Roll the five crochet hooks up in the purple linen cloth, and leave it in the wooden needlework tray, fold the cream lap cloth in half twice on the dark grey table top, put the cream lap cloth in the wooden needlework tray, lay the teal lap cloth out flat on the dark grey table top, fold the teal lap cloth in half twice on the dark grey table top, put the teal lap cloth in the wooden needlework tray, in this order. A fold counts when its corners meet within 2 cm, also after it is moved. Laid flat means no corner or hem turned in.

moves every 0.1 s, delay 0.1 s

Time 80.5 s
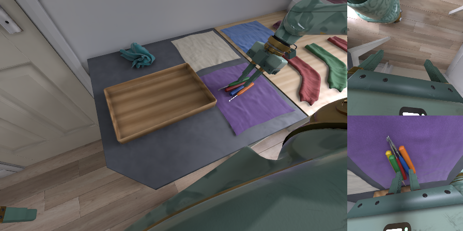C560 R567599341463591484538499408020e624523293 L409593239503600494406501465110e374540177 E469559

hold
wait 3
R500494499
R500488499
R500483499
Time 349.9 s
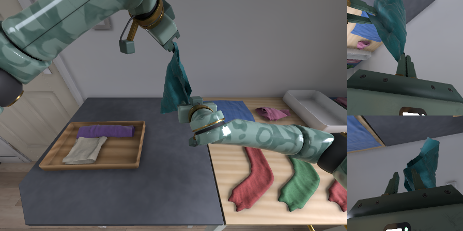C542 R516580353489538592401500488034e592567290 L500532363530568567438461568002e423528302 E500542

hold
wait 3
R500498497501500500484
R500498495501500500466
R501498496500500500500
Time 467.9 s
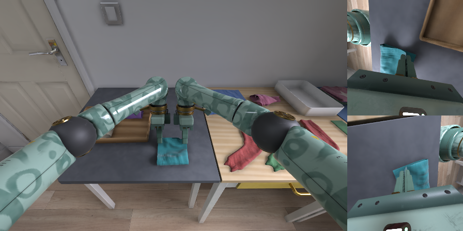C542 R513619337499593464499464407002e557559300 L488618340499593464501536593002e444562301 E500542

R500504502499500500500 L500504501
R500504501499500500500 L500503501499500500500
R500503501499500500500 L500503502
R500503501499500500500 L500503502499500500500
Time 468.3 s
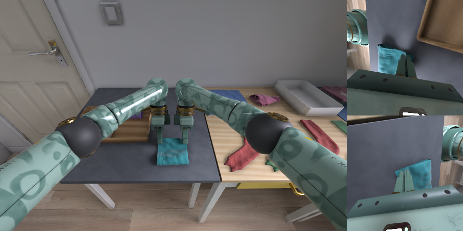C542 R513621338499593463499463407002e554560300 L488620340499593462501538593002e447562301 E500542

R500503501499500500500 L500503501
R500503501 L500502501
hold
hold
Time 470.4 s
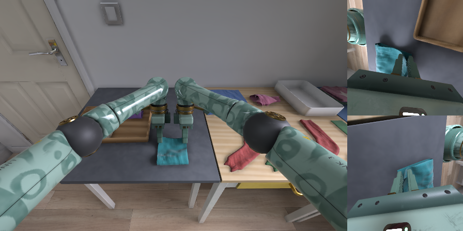C542 R513620341500594465499465406014e552559300 L488619343499594466501534594015e448562301 E500542

R502490501508501500515 L499491500507500500517
R503491499508500500500 L499492498509500500500
R503492497509500500514 L498493497510500500516
R504493496510500501500 L498493495510500500500
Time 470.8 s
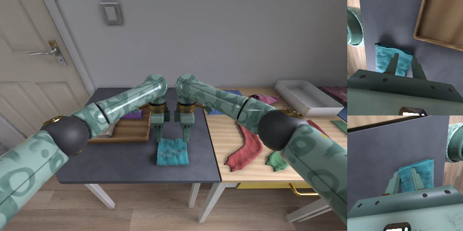C542 R514616341501597477498477403045e561558300 L487616343499597478501522597048e439562302 E500542

R504493496510500501515 L498493494510500500516
R504493495510500500500 L498494494510500499500
R503493495510500500507 L498495495509500499509
R503494496508500500500 L498495496507500500500
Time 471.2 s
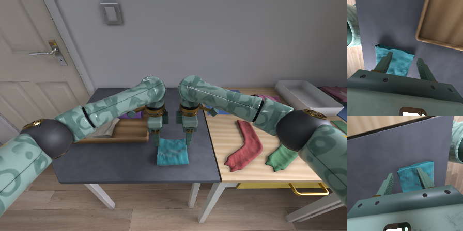C542 R516613339500600492498492400068e572558299 L486613341500600493502507600075e429563301 E500542

R503495497506500500500 L499496497506500500500
L499497498
hold
hold
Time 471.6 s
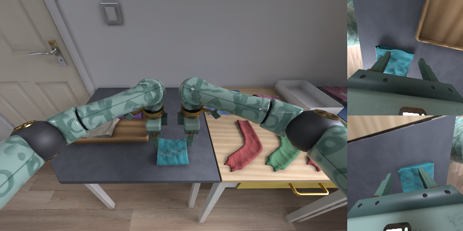C542 R517612338500600500498500400068e577557299 L486612340501600501501499600075e425564300 E500542

hold
R505498497 L503500498500503501497
R509498495500501500500 L505501496500505501491
R514497493 L508501495500507500500e505506499
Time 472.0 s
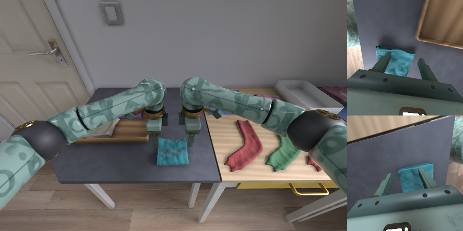C542 R518612337500600499498499400068e578557298 L487612340500600500504500600066e425564300 E500542

R516496491500502500500 L509502494500509500494
R518496490501502500500 L509502493500511500500
R518496489501502500500 L510501493500511500495
R518496489500502500500 L511501493500510500500
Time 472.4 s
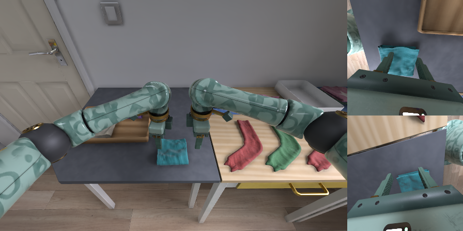C542 R525610333500600500495501400068e585556296 L490613337500600500518500598055e428566300 E500542

R519496490499502500500 L510502493500510500495
R519496490500502500500 L510503493500511500500
R518496490500502500500 L509503494500510500500
R518496489500502500500 L509505494500509500500
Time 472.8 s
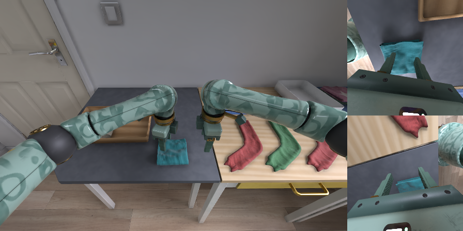C542 R533609329500600501492501400068e594555293 L495614334500600500533500594050e431567300 E500542

R517496488501502500500 L508506495500508500500
R516496487503501500500 L507507495500508500500
R515497486504500500500 L507508495500508500500
R514497485504500500500 L506508496500507500500
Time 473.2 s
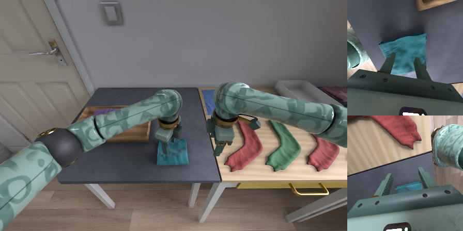C542 R540607323500600504490504401068e602554288 L498617332500600500545500589050e433569299 E500542

R514497486504500500500 L505507497501505500500
R514497485504500500500 L504507497500503500500
R513497485505500500500 L502508498500502500500
R513498486505500499500 L501507499
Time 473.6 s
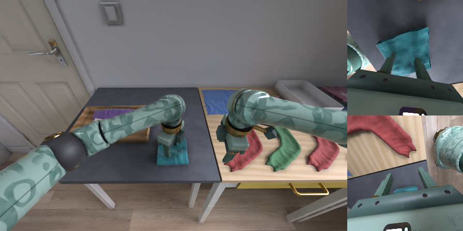C542 R546606317500599510490510401068e610554282 L500621331499600500551501586050e435572298 E500542

R513498486504500499500 L500506499
R511498488503500500500 L499505500
R508498491503500500500 L499504500
R504499494 L500502500
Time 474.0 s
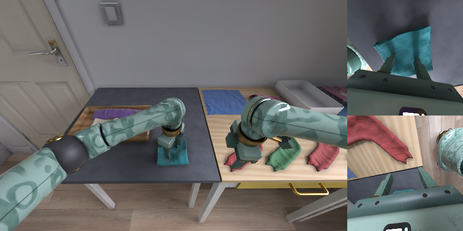C542 R551605312500599517490517402068e617553276 L500624331499600500551500586050e436573297 E500542

R501499498
hold
hold
L500500499
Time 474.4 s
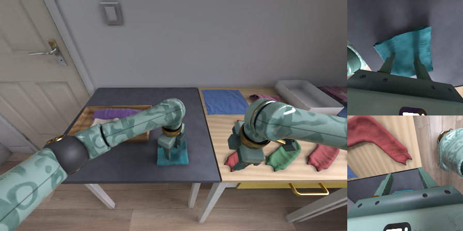C542 R551605311501598518490518402068e618553275 L500624331500600500551500586050e436574297 E500542

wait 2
L500500500
L500501500
L500501499500498500500
L500500499500496500500
L499501500500492500500
L499501500500488500500
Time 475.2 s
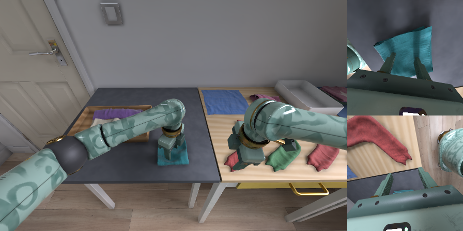C542 R551605311501598518490518402068e618553275 L500624331500600500549500587050e436574297 E500542

L499500499500483500500
L500500499500480500500
L500501500500477500500
L500500500500474500500
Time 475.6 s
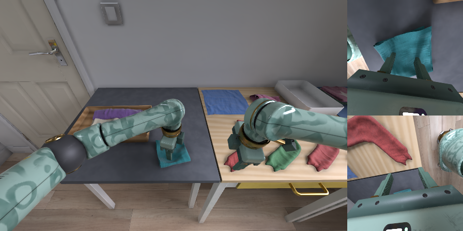C542 R551605311501598517490517402068e618553275 L500624331500600500527500596050e435573298 E500542

L500500499500471500500
L500501499500469500500
L500500499499467500500
L500500499499465500500
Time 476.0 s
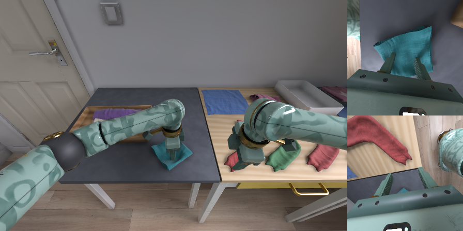C542 R551605311501598518490517402068e618553275 L500624331500600500479499598050e435571299 E500542

L500501500500464500500
L500500500500462500500
L499500500500461500500
L499500499500461500500
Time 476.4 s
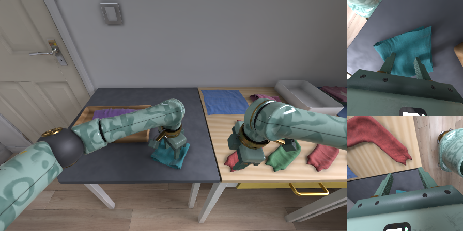C542 R551605311501598518490518402068e618553275 L500624331500600500436500577050e434569299 E500542

L500500499500461500500
L500500500500461500500
L500501500500461500500
L500500500500462500500
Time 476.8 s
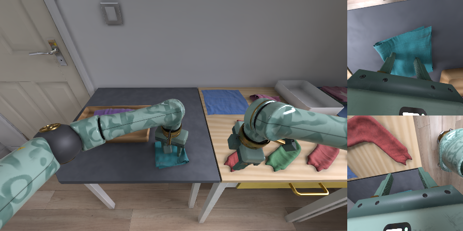C542 R551605311501598518490517402068e618553275 L500624331500600500404500529050e434566300 E500542

L500500499500462500500
L500501499500464500500
L500500500500466500500
L499500500500468500500
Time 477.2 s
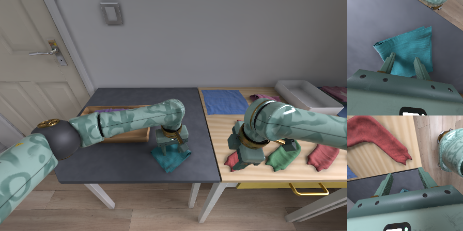C542 R551605311501598518490517402068e618553275 L500624331500600501404500473050e434564301 E500542

L500500499500469500500
L500500499500472500500
L500500500500476500500
L500501500500479500500
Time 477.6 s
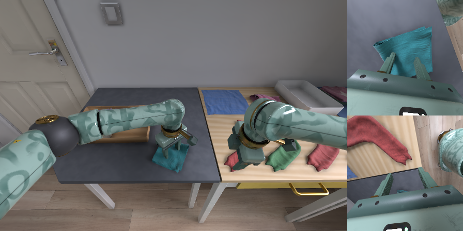C542 R551605311501598518490517402068e618553275 L500624331499600500425500434050e434561302 E500542

L500500499500482500500
L499500499500486500500
L499500500500490500500
L500500500500494500500
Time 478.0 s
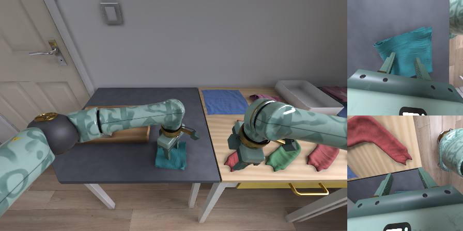C542 R551605311501598518490517402068e618553275 L500624331500600500446500416050e434560302 E500542

L500500498
L500500496
L500501493
L500500490
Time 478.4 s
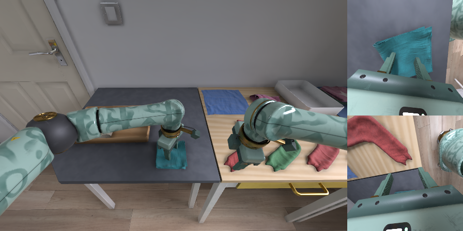C542 R551605311501598518490517402068e618553275 L500624330500600500451500413050e433560302 E500542

L500500487
L500501486
L500500485
L500500485
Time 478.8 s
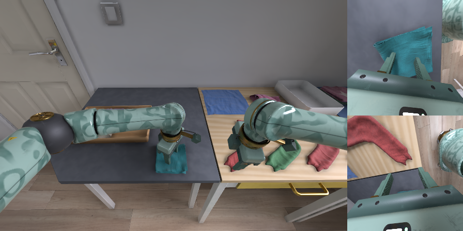C542 R551605311501598518490517402068e618553275 L500624326500600501451500413050e431560302 E500542

L500501485
L500500485499500500500
L500500485
L500501487
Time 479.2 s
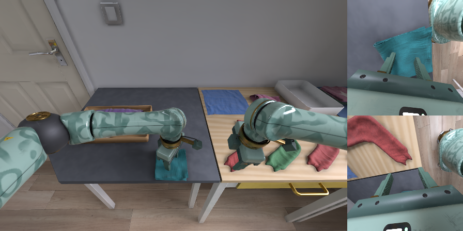C542 R551605311501598518490517402068e618553275 L500624320500600500451500413050e430559302 E500542

L500500490
L500500492
hold
L500500498
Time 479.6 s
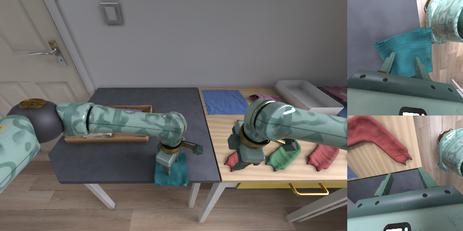C542 R551605311501598518490517402068e618553275 L500624315500600500451500413050e430551304 E500542

hold
hold
L499500499
hold
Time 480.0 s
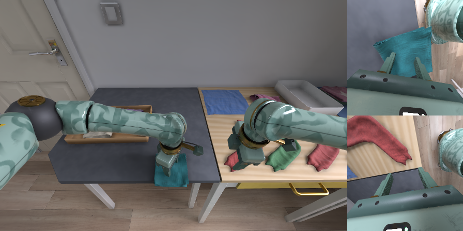C542 R551605311501598518490517402068e618553275 L500624315500600500451500413050e430550304 E500542

hold
L500498500e508480503
L500495500
L500491500
